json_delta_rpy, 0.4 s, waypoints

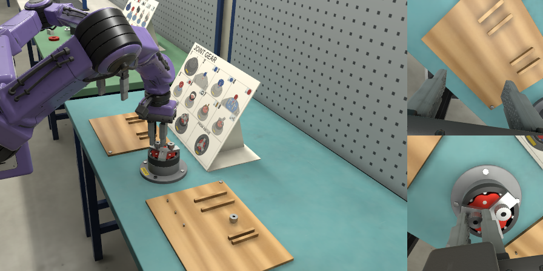R 462 -87 942, 0 1 -100, 80 -60 0, 20. L 403 173 992, 0 0 -100, 66 -76 0, 76. Base. Camera 134 -986 1490, 41 77 -48, 90 -44 6

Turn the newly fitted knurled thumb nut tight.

{"right": {"position": {"x": -0.3, "y": 0.2, "z": 0.5}, "rotation": {"roll": -0.4, "pitch": 0.2, "yaw": 12.0}, "grip": 0.32}, "left": {"position": {"x": -1.0, "y": -0.4, "z": -0.4}, "rotation": {"roll": 0.1, "pitch": -0.4, "yaw": 0.0}}, "base": {"forward": 0.1, "left": 0.0, "turn_left": 0.0}}
